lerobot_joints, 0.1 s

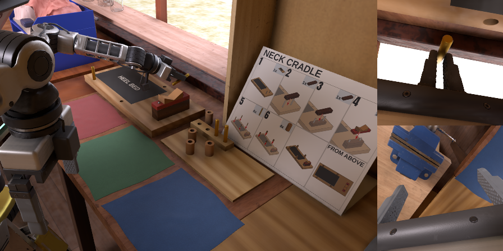R joints 140 46 -100 116 -47 98 -109, 302 -159 1155, 0 0 -100, 0 100 0, 110. L joints 87 106 -100 102 -142 35 -118, 408 651 962, 69 48 -54, -57 82 0, 11. Torso joints 387. Base. Camera 520 -501 1517, -6 83 -56, 100 8 1
{"right_j1.pos": 140.2, "right_j2.pos": 45.6, "right_j3.pos": -100.3, "right_j4.pos": 116.4, "right_j5.pos": -47.3, "right_j6.pos": 98.3, "right_j7.pos": -109.3, "right_grip.pos": 100, "left_j1.pos": 87.4, "left_j2.pos": 106.2, "left_j3.pos": -100.4, "left_j4.pos": 102.3, "left_j5.pos": -141.8, "left_j6.pos": 34.6, "left_j7.pos": -118.1, "left_grip.pos": 10, "t1.pos": 387.2, "forward.pos": 0.0, "left.pos": 0.0, "turn_left.pos": 0.0}

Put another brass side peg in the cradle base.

{"right_j1.pos": 140.2, "right_j2.pos": 45.6, "right_j3.pos": -100.3, "right_j4.pos": 116.4, "right_j5.pos": -47.3, "right_j6.pos": 98.2, "right_j7.pos": -109.3, "right_grip.pos": 100, "left_j1.pos": 87.1, "left_j2.pos": 107.2, "left_j3.pos": -100.0, "left_j4.pos": 103.2, "left_j5.pos": -141.5, "left_j6.pos": 34.7, "left_j7.pos": -118.5, "left_grip.pos": 0, "t1.pos": 387.3, "forward.pos": 0.0, "left.pos": 0.0, "turn_left.pos": 0.0}
